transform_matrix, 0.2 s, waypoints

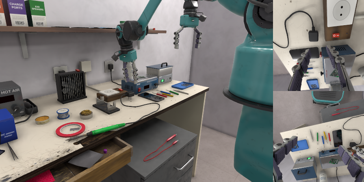R 574 -102 273, 0 0 -100, 14 99 0, 116. L 704 160 107, 7 -18 -98, 92 39 -1, 49. Camera -146 590 347, 84 -46 -31, -48 -88 1
right matrix: -0.991 0.136 -0.003 0.574 0.136 0.991 0.000 -0.102 0.003 0.000 -1.000 0.273; gripper: 0.116
left matrix: -0.384 0.921 0.068 0.704 0.903 0.390 -0.181 0.160 -0.193 -0.008 -0.981 0.107; gripper: 0.049

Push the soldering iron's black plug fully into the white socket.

right matrix: -0.991 0.136 -0.003 0.574 0.136 0.991 -0.001 -0.102 0.003 -0.001 -1.000 0.273
left matrix: -0.228 0.973 0.048 0.688 0.951 0.233 -0.203 0.175 -0.209 -0.001 -0.978 0.086
